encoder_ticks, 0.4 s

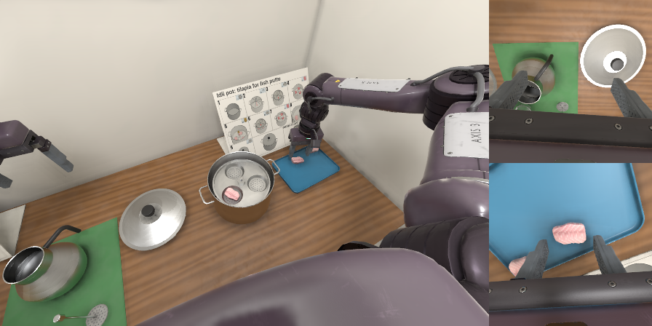R joints 102 57 -125 80 -67 10 128, 511 -415 55, 0 0 -100, 25 97 0, 59. L joints 143 40 -144 92 -75 37 128, 516 322 282, 0 0 -100, 0 -100 0, 110. Torso joints 770. Base. Camera 127 -28 624, 58 -22 -79, -36 -93 0
3211,2700,629,2963,1289,2166,3503,59,3672,2504,411,3092,1200,2469,3506,110,770,0,0,2048

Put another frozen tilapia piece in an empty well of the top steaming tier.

3168,2690,632,2946,1324,2157,3504,59,3672,2504,411,3092,1200,2469,3506,110,770,0,0,2048
